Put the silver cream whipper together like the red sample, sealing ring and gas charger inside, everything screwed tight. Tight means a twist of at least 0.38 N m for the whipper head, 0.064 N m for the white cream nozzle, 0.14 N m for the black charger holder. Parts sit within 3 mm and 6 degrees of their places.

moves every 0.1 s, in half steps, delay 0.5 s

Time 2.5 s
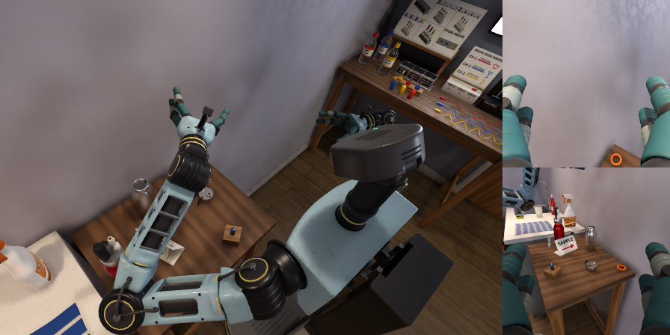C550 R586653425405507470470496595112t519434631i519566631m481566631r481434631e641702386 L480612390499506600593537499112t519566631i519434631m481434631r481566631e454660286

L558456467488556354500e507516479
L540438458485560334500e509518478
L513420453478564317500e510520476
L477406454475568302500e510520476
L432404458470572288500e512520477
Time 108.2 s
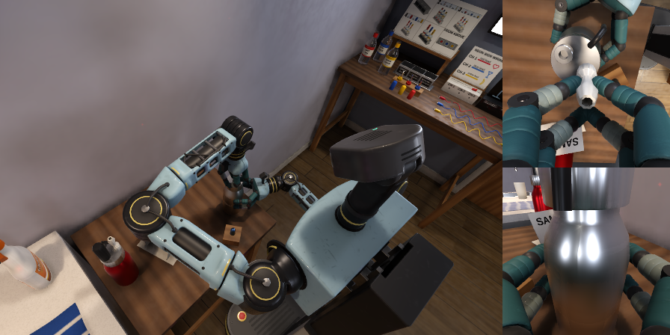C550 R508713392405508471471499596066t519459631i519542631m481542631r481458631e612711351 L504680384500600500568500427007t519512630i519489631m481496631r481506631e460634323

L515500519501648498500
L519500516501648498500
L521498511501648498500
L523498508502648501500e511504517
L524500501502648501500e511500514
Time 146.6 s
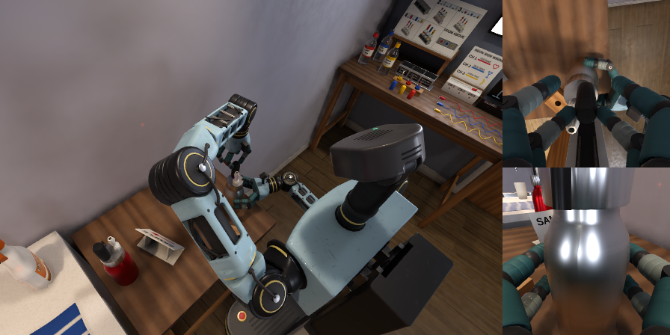C550 R508713392405508471471499596066t519459631i519542631m481542631r481458631e612710351 L504670399495600506579500562048t518532631i519467631m481481633r481519633e480599325

L520500492501642498500e477536506
L518500487501644498500e477536506
L515500483501644498500e479536505
L512500481501644498500e481536506
L508500480500642500500e485534508
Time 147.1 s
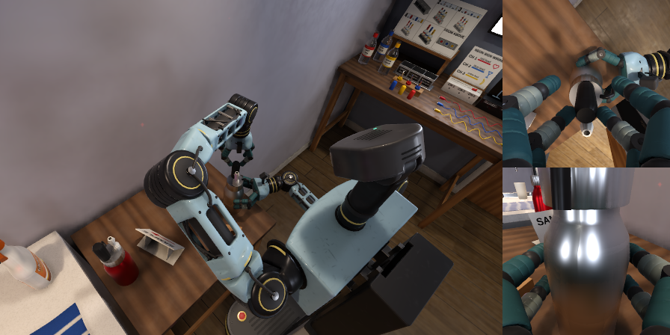C550 R508713392405508471471499596066t519459631i519542631m481542631r481458631e612710351 L507670400500600507600500498048t518532631i519467631m481481633r481519633e476604326

L505500478500642500500e486532509
L500502478500642500500e489528508
L496502478498644499500e490528506
L493502478498644499500e492526507
L490500481498642499500e494524508
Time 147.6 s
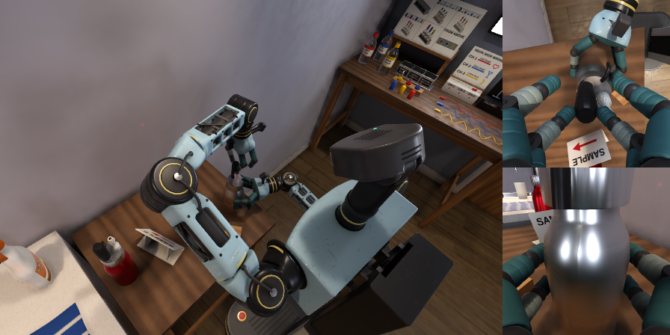C550 R508713392405508471471499596066t519459631i519542631m481542631r481458631e612711351 L511670398506600504559500419048t518532631i519467631m481481633r481519633e472611328

L486500484498642499500e495522506
L481500488500642500500e496520507
L482500491500644500500e495520504
L480502494500644500500e497516505
L480502499500644500500
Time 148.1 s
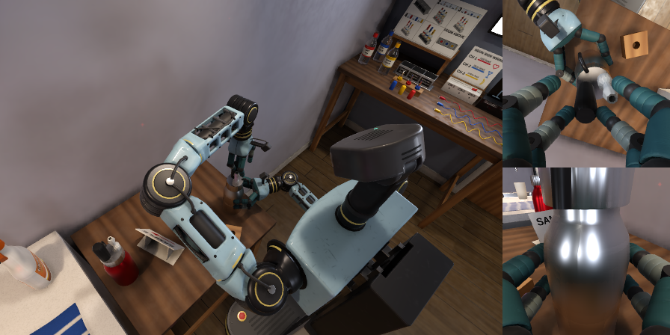C550 R508713392405508471471499596066t519459631i519542631m481542631r481458631e612711351 L511670394507600497463500407048t518532631i519467631m481481633r481518633e469617329

L480500503500642500500
L482500509500642500500e497516505
L486500511500642500500e498512504
L488500514502644501500e498512504
L492500516502644501500e498512504
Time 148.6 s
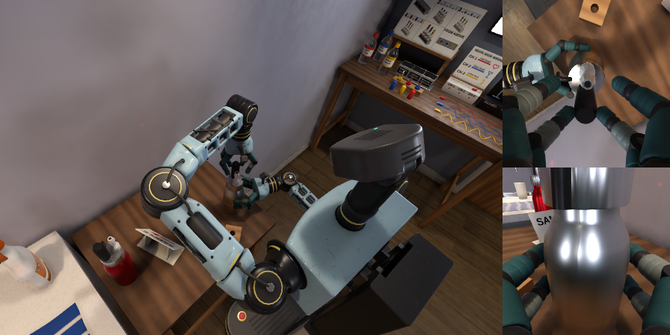C550 R508713392405508471471499596066t519459631i519542631m481542631r481458631e612711351 L507670391500600492400500492048t518532631i519467631m481481633r481518633e468621330

L493500517502644501500e498512504
L498500517500632500500e497512501
L502500514500614500500e499510502
L502500510500582500500
L502500505502548501500
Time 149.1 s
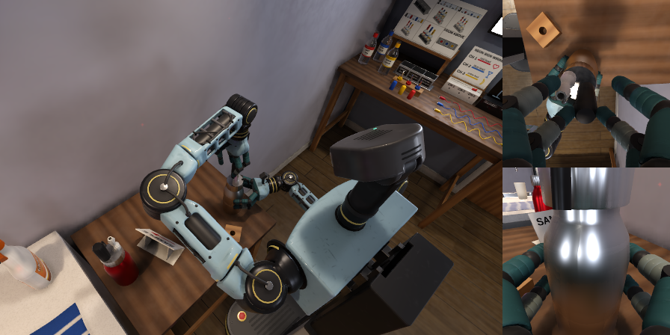C550 R508713392405508471471499596066t519459631i519542631m481542631r481458631e612710351 L504670393494600495440500580048t518532631i519467631m481481633r481518633e467624331

hold
hold
hold
hold
Lm500509498r500492498
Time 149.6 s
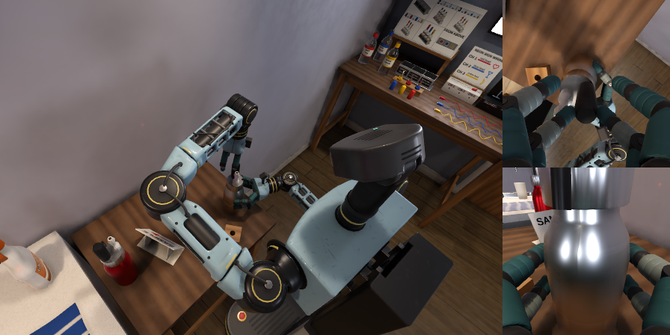C550 R508713392405508471471499596066t519459631i519542631m481542631r481458631e612711351 L503670397492600501524501597048t518532631i519467631m481481633r481519633e467627331

Lm500503499r500497499
Lt500501500i500499500m500499500r500501500
Lt500504500i500496500m500497500r500503500
Lt500506500i500494500m500495500r500505500
L501498498t500502500i500498500m500485498r500516498
L501492498500494500500t500497500i500503500m500488498r500512498
L502486496500484500500r500508499
L501486494500460500500m500498499r500501499
L499488488500434500500
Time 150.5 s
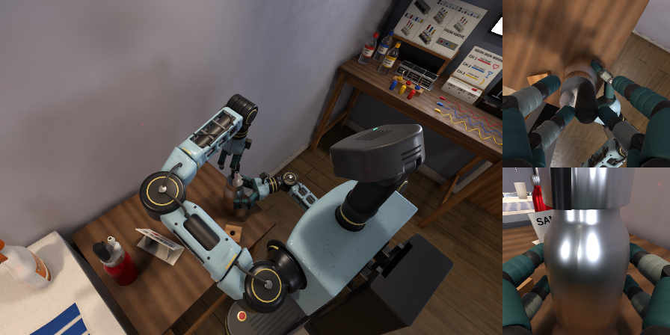C550 R508713392405508471471499596066t519459631i519542631m481542631r481458631e612711351 L503670397492600503532500595050t518533631i519467631m481480633r481521633e467627331

L501492485499404502500e504486500
L503494481499384502500e504484497
L506498480499370502500e504484497
L510498480500364500500e502486496
L514498482500362500500e502488496
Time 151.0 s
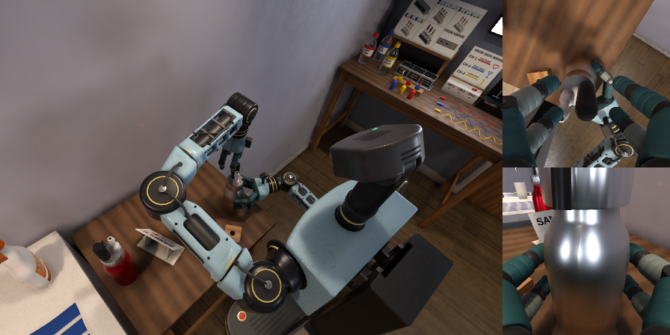C550 R508713392405508471471499596066t519459631i519542631m481542631r481458631e612711351 L503669397492600502524500597050t518533632i519467631m481467631r481533631e467626331

L516498486500362500500e504486497
L517498489498362499500e505484498
L520498492498362499500
L521500495498362499500
L521498499500362500500
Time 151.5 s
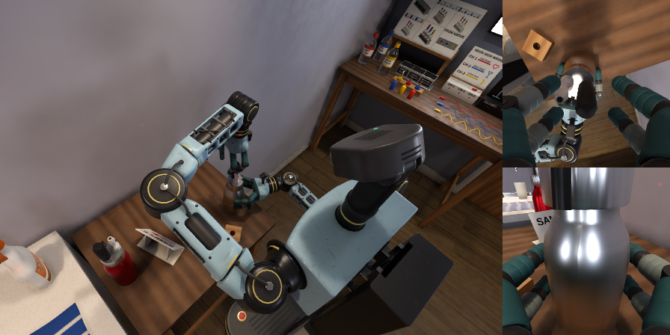C550 R508713392405508471471499596066t519459631i519542631m481542631r481458631e612711351 L503668393492600496448499586049t518532632i519467631m481468631r481532631e468623331

L521498504500362500500e506482497
L519498507500362500500e506480497
L517498511498362499500e507476495
L513500514498360499500e507478495
L511498517500360500500e507478495
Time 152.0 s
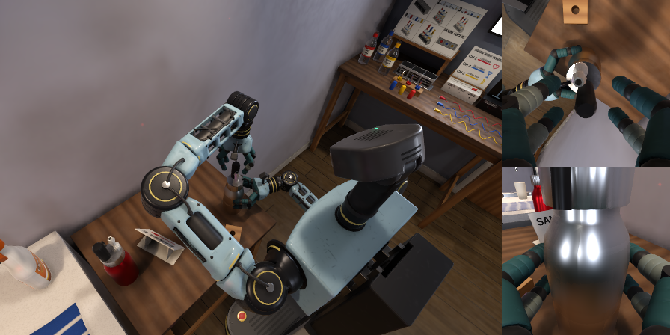C550 R508713392405508471471499596066t519459631i519542631m481542631r481458631e612711351 L507668391499600492400500505049t518532632i519468631m481468631r481532631e468620330

L509500518500362500500e508478493
L504498518502362501500e508476493
L500498518502362501500e511474492
L495498518502362501500e512470490
L493498517500362500500e515470492
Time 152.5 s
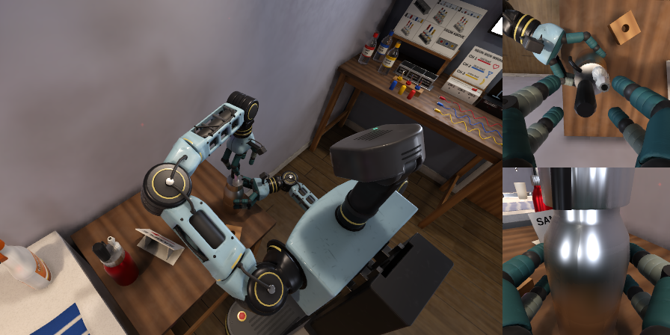C550 R508713392405508471471499596066t519459631i519542631m481542631r481458631e612710351 L510668392505600494433499426049t518532632i519468631m481468631r481532631e470616329

L490498515500362500500e515468492
L486498513500362500500e518468491
L484498510502362501500e521466490
L481498506502362501500e523466491
L481498501502362501500e524464492
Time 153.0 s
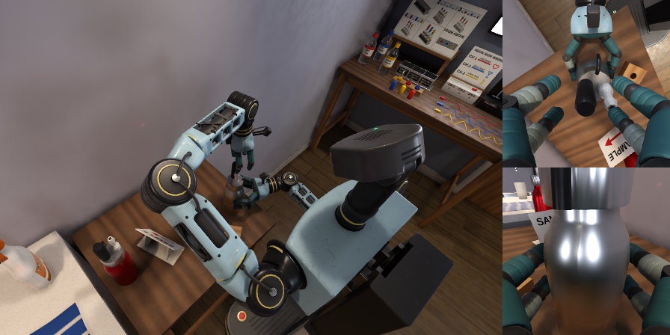C550 R508713392405508471471499596066t519459631i519542631m481542631r481458631e612711351 L511668397507600502534500406049t518532632i519468631m481468631r481532631e472611328

L481498497500364500500e528464494
L484502496499376502500
L488504494499394502500
L492510494501424503500
L494514495502452501500
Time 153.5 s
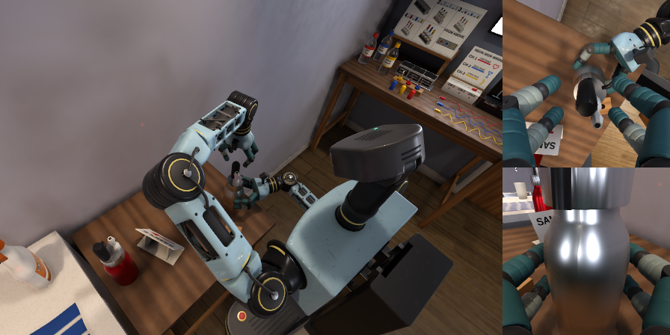C550 R508713392405508471471499596066t519459631i519542631m481542631r481458631e612711351 L508667400502600508597500475049t518532632i519468631m481468631r481532631e476604326

Rt499526496i501462490m501461491r501537490
Ri501462490m501461491r501537490
Ri501462490m501461491r501537490 L501502498500498500500
Ri501462490m501461491r501537490
Ri501462490m501461491r501537490
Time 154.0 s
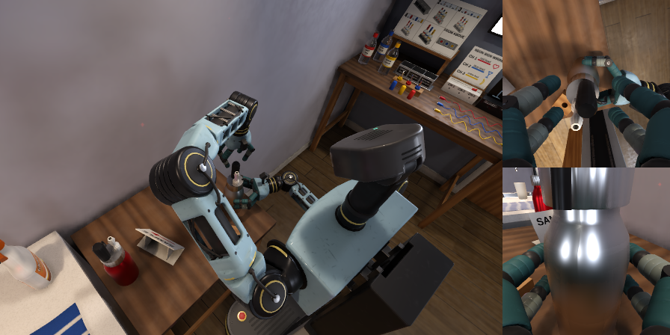C550 R508713392405508471471499596066t519459631i519542631m481542631r481458631e612710351 L505668399495600507584500555049t518532632i519468631m481468631r481532631e481599325

Ri501462490m501461491r501537490
Ri501462490m501461491r501537490 Lm500508501r500492501
Ri501462490m501461491r501537490
Ri501462490m501461491r501537490 Lm500508501r500492501
Ri501462490m501461491r501537490 Lm500509500r500491500
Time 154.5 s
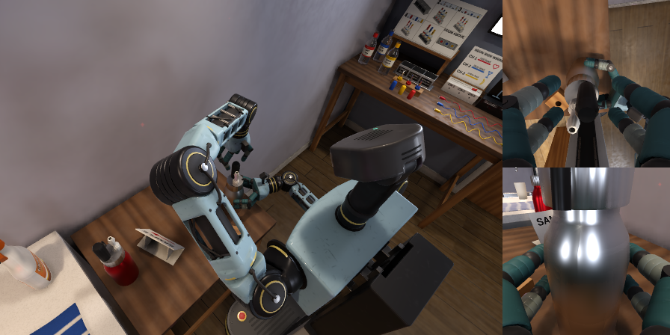C550 R508713392405508471471500596066t519459631i519542631m481542631r481458631e612710351 L504670399495600507578500563049t518532632i519468631m481468631r481532631e481598325

Ri501462490m501461491r501537490 Lm500509499r500490499
Ri501462490m501461491r501537490 Lm500510499r500490499
Ri501462490m501461491r501537490 Lm500510499r500490499
Ri501462490m501461491r501537490 Lm500509499r500489498
Ri501462490m501460491r501537490 Lm500510498
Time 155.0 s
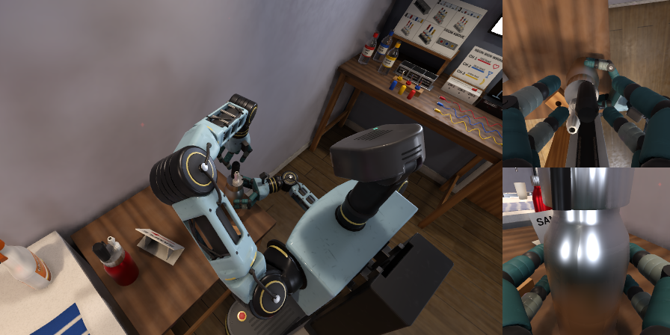C550 R508713392405508471471500596066t518459631i519542631m481542631r481458631e612710351 L504670399495600506578500563049t518532632i519468631m481474632r481525632e481598325

Ri501462490m501460491r501537490
Lm500510497
hold
hold
L504500502500526500500
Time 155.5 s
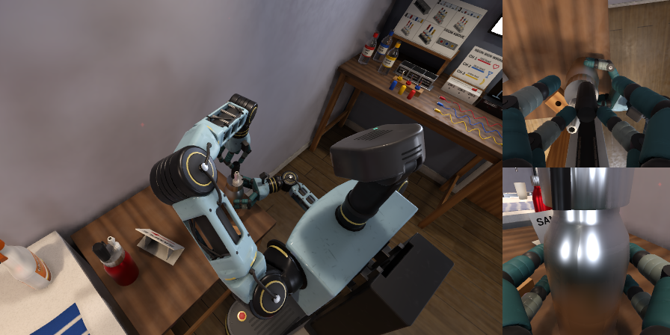C550 R508713392405508471471500596066t518459631i519542631m481542631r481458631e612710351 L504670399495600506578500563049t518532632i519468631m481482632r481519633e481598325

L507500504500554500500
L513502505500590500500e482522504
L518502505500616500500e478528504
L520502501500634500500e475532505
L522500498501640498500e472536506
L521502495501642498500e472538506
L521502490501644498500e474538507
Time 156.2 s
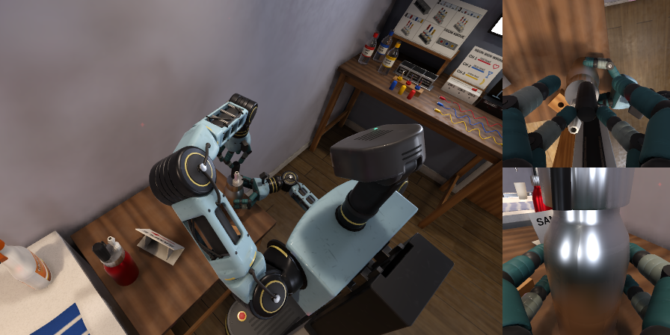C550 R508713392405508471471500596066t518459631i519542631m481542631r481459631e612710351 L505670399495600507584500554049t518532632i519468631m481482633r481519633e480599325

L518502487501644498500e476538508
L515502483501644498500e478538507
L510502480501644498500e481536506
L508502480501644498500e485534508
L505502478500644500500e486532509
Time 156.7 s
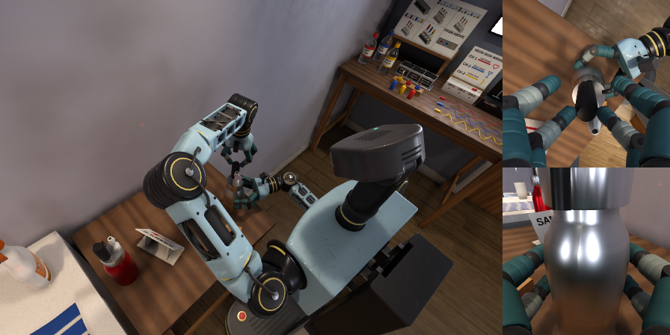C550 R508713392405508471471500596066t518459631i519542631m481542631r481458631e612711351 L508670400501600508598500478049t518532632i519468631m481482633r481519633e475605327

L500502478500644500500e489530508
L494502477500644500500e491528509
L490502479498644499500e492528507
L487502482498644499500e494526508
L485502485498644499500e494526508
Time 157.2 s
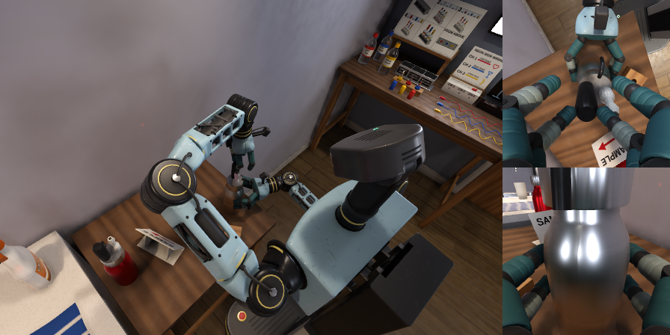C550 R508713392405508471471500596066t518459631i519542631m481542631r481459631e612711351 L512670397508600502523500403049t518532632i519468631m481482633r481519633e471613328

L481502488500644500500e496520507
L480502492500642500500e496518507
L479502496500642500500e497516505
L479502501500644500500e497516505
L482502504499644502500e499516506
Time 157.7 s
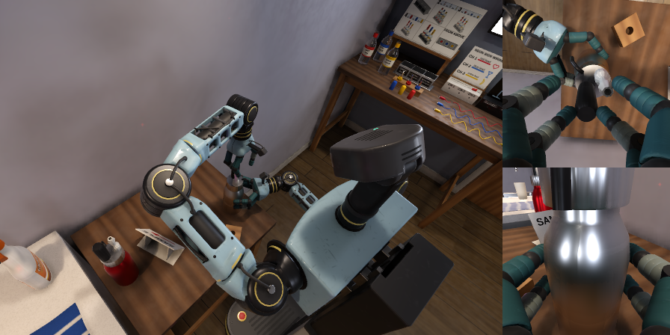C550 R508713392405508471471500596066t518459631i519542631m481542631r481459631e612711351 L511670392506600494429500429049t518532632i519468631m481482633r481519633e469618329

L482502509499644502500e499516506
L485502512499644502500e499514506
L487502516500644500500e496514503
L492502516500644500500e496514503
L495502518500640500500e498514504
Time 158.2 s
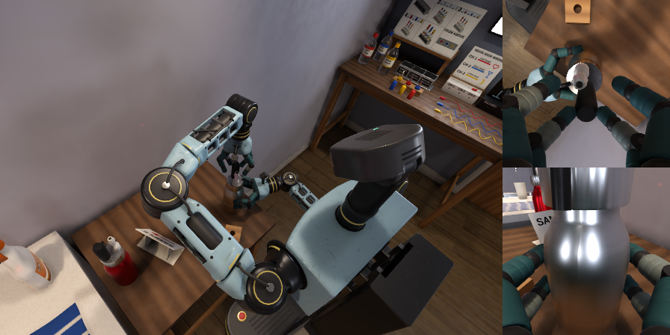C550 R508713392405508471471500596066t518459631i519542631m481542631r481459631e612711351 L506670391499600492402500522049t518532632i519468631m481482633r481519633e468622330

L498502517502624501500e498514504
L502502514502600501500e497510501
L503502508502564501500
L501502503500534500500
hold
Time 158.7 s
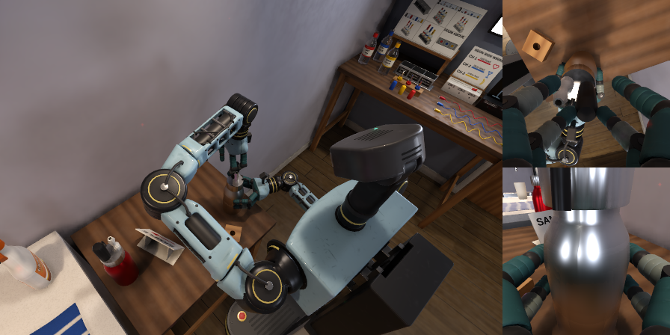C550 R508713392405508471471500596066t518459631i519542631m481542631r481459631e612710351 L503670394492600497467501595049t518532632i519468631m481482633r481519633e468625331

hold
hold
hold
Lm500505499r500495499
L501500498m500499500r500499500
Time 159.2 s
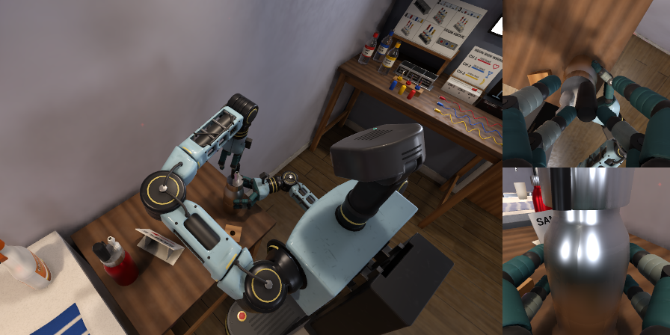C550 R508713392405508471471500596066t518459631i519542631m481542631r481459631e612710351 L503670397492600502530500596049t518532632i519468631m481482633r481519633e467626331

Lr500501500
Lt500497500i500503500m500499500
Lt500496500i500505500
hold
L501496498
L501488498
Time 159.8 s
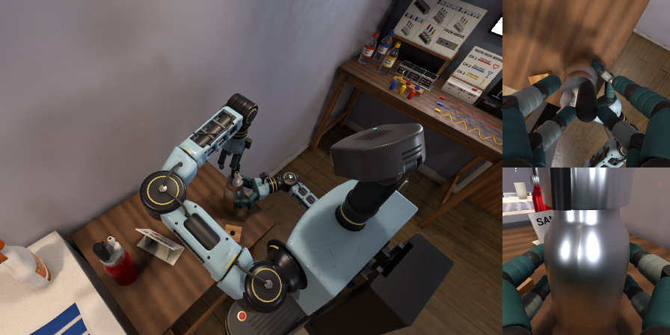C550 R508713392405508471471500596066t518459631i519542631m481542631r481459631e612710351 L503670397492600502533501594049t518532632i519468631m481482633r481520633e467627331

L501480498502494501500
L502474496500486500500r500499499
L504474493500464500500m500494499r500505499
L507478490498434499500t500499500m500491499r500509499
L511484488499404497500r500507499e508484502
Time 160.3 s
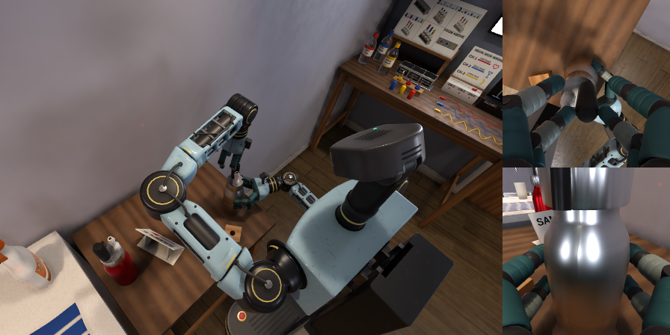C550 R508713392405508471471500596066t518459631i519542631m481542631r481459631e612710351 L503670397492600502533501594041t518529632i519472631m481480633r481521633e467626331

L515494488499384497500m500496499r500504499e508484502
L516500490501374498500r500501499e508484502
L516504495501368498500e507488504
L515504501501366498500e507490504
L513506505502366496500e507490504
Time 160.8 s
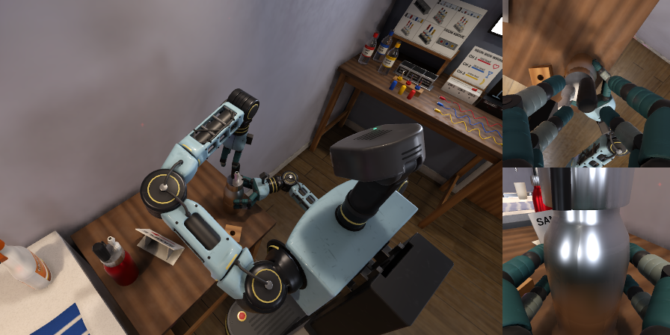C550 R508713392405508471471500596066t518459631i519542631m481542631r481459631e612710351 L503666396492600501516500599040t518529632i519472631m481476632r481524632e468624332

L509506509503366499500e506490501
L505506512503366499500e504492500
L501504512504364500500e504488497
L496506512504364500500e501488494
L491506509504364502500e500486491
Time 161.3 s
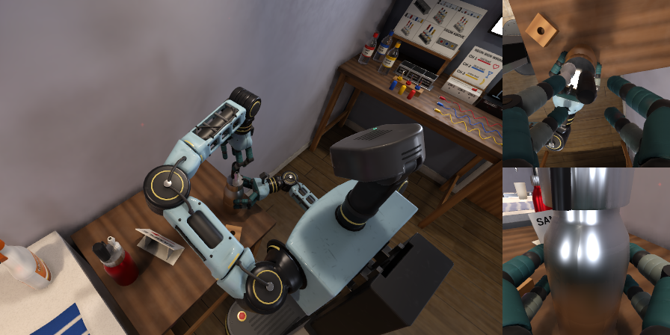C550 R508713392405508471471500596066t518459631i519542631m481542631r481459631e612710351 L506665395495600496435500576039t518528632i519472631m481473631r481528631e469621332

L486506506504366502500e498486490
L483508502504370502500e496488487
L483514498504378502500e494490486
L484522496501398503500e493494487
L489526494501424503500
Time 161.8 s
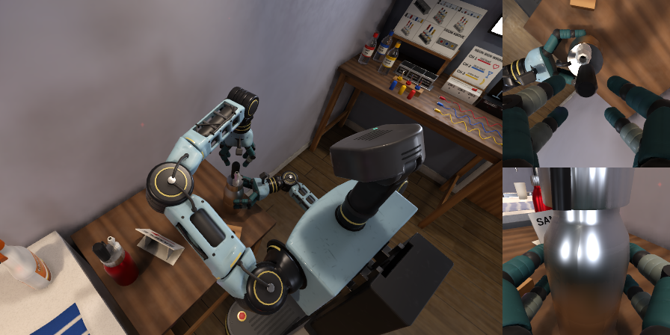C550 R508713392405508471471500596066t518459631i519542631m481542631r481459631e612711351 L507667397500600497400500491039t518528632i519472631m481473631r481528631e471619332

L494528495500454500500
L497528496
L499522497500492500500
hold
hold
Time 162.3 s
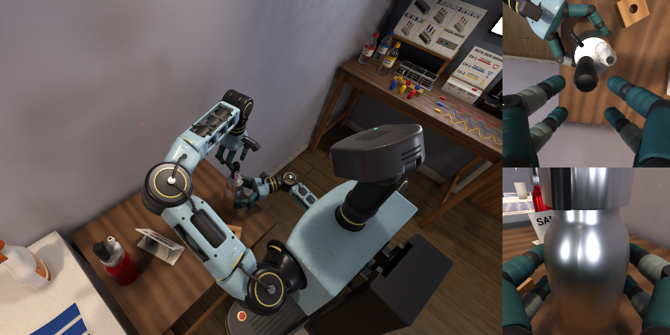C550 R508713392405508471471500596066t518459631i519542631m481542631r481459631e612711351 L504669398500600499439500421039t518528632i519472631m481473631r481528631e470617329

hold
hold
Lt500487500i500513500m500512500r500488500
hold
Lt500491500i500512500m500512500r500488500
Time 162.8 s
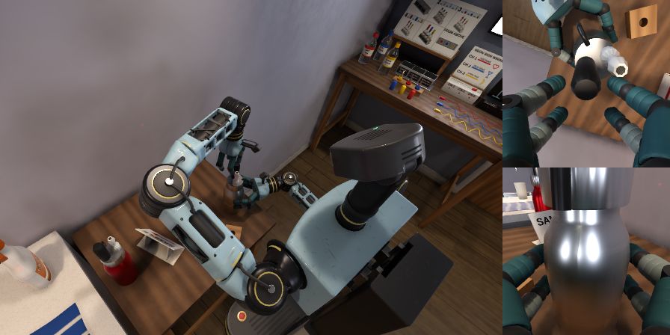C550 R508713392405508471471500596066t518459631i519542631m481542631r481459631e612710351 L503674397500600499463500407039t518528632i519472631m481473631r481528631e469618329

Lt500498499i500501499m500506500r500494500
Lt500492497i500509497m500506498r500494498
Lt500484494i500522491m500516493r500484493
Lt500478490i500532484m500525486r500475486
L503500499503502499500t500479491r500479489
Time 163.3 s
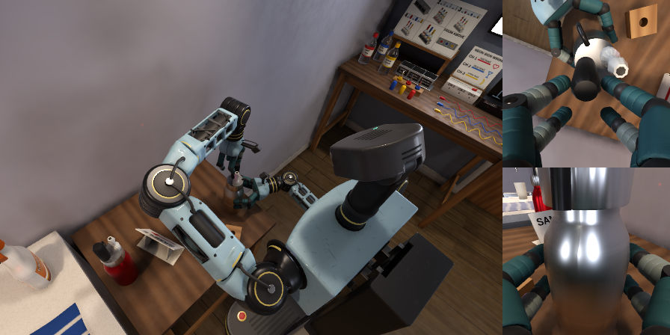C550 R508713392405508471471500596066t518459631i519542631m481542631r481459631e612710351 L503674397500600499463499407024t518519632i519480632m481480631r481521631e469618329

L502500501503510499500t500481492i500529486m500513493r500487493
L503498504501524498500t500482493i500527487m500511494r500489494
L505498507500544500500t500483493i500527488
L509500509500566500500m500510494r500490494e505508512
L511500510502588501500i500526488m500510495r500490495e505510512
